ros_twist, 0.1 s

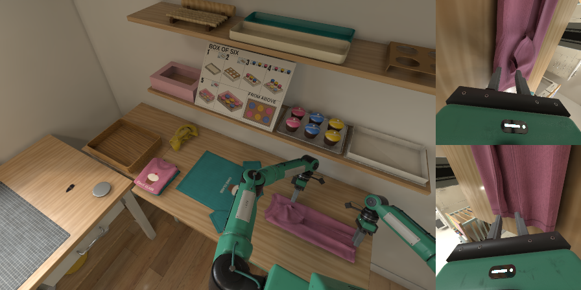R 561 -179 38, -64 -1 -77, 77 0 -64, 29. L 628 137 45, -64 -1 -77, -77 1 64, 31. Base. Camera -46 216 1091, 58 33 -75, 49 -87 0

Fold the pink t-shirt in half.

right_twist: {linear: {x: -0.013, y: 0.011, z: 0.032}, angular: {x: -0.31, y: -0.35, z: -0.48}}
right_gripper: {position: 0.034}
left_twist: {linear: {x: 0.027, y: -0.035, z: 0.033}, angular: {x: -0.23, y: -0.30, z: -0.40}}
left_gripper: {position: 0.034}
cmd_vel: {linear: {x: 0.000, y: 0.000}, angular: {z: 0.00}}
